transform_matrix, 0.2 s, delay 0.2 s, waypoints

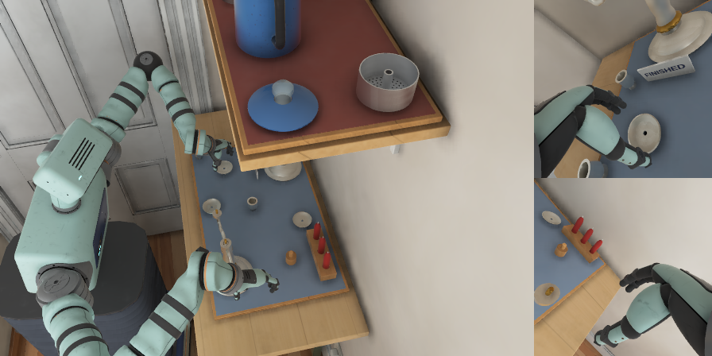R 542 -237 234, 0 -1 -100, 97 23 0, 70, tips 13 -2 104, 20 80 106, 5 81 105. L 447 332 61, 0 1 -100, -56 -83 -1, 70, tips 12 2 105, 20 -80 106, 6 -81 105. Base. Camera 571 -737 1273, 1 63 -78, 100 -5 -3
right matrix: -0.232 0.973 0.001 0.542 0.973 0.232 -0.007 -0.237 -0.007 -0.001 -1.000 0.234; gripper: 0.070; thumb: 0.013 -0.002 0.104; index: 0.020 0.080 0.106; middle: 0.005 0.081 0.105
left matrix: 0.827 -0.562 0.001 0.447 -0.562 -0.827 0.007 0.332 -0.003 -0.006 -1.000 0.061; gripper: 0.070; thumb: 0.012 0.002 0.105; index: 0.020 -0.080 0.106; middle: 0.006 -0.081 0.105
base: 0.000 0.000 0.000

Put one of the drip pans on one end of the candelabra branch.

right matrix: -0.232 0.973 0.001 0.542 0.973 0.232 -0.007 -0.237 -0.007 -0.001 -1.000 0.235; index: 0.020 0.080 0.105
left matrix: 0.827 -0.562 0.004 0.447 -0.562 -0.827 0.007 0.331 -0.001 -0.008 -1.000 0.049; thumb: 0.013 0.002 0.104; index: 0.020 -0.081 0.106
